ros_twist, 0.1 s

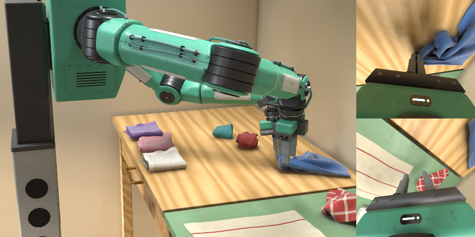R 570 -335 308, 7 10 -99, 72 69 12, 39. L 683 -59 195, 4 -25 -97, 94 -33 12, 3. Base. Camera -103 -1572 846, 26 92 -30, 96 -27 0

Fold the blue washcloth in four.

right_twist: {linear: {x: 0.000, y: 0.000, z: 0.000}, angular: {x: 0.00, y: 0.00, z: 0.00}}
right_gripper: {position: 0.039}
left_twist: {linear: {x: -0.086, y: 0.010, z: -0.002}, angular: {x: 0.01, y: -0.02, z: 0.23}}
left_gripper: {position: 0.003}
cmd_vel: {linear: {x: 0.000, y: 0.000}, angular: {z: 0.00}}
